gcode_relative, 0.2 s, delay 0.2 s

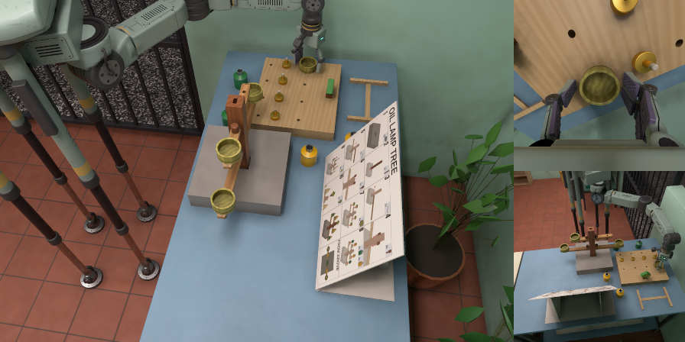R 865 143 63, 0 0 -100, -65 76 0, 75. Base. Camera 518 -952 1033, 8 57 -82, 98 -18 -4

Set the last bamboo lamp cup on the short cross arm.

G91 G1 X0.0 Y0.1 Z-0.4 A0.0 B0.0 C0.0 S56.5
